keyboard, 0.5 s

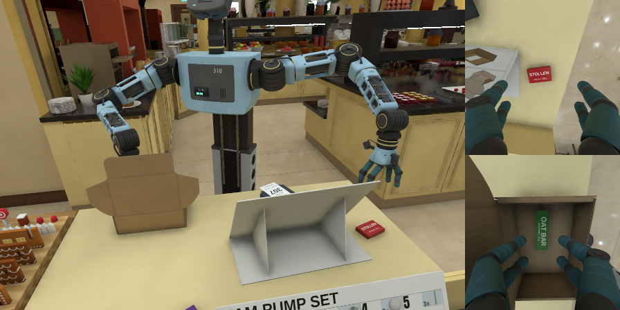R -365 574 868, 0 100 0, -13 0 99, 47, tips 18 -32 131, 19 32 131, -19 31 131, -19 -31 131. L 478 512 806, -2 100 -6, 95 4 30, 105, tips 18 61 131, 19 -61 131, -19 -60 131, -19 61 131. Base. Camera 1491, -1 44 90, 100 3 0

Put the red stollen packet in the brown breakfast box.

R> s1 x1 L> a3 f55 s19 i2 q6 x1
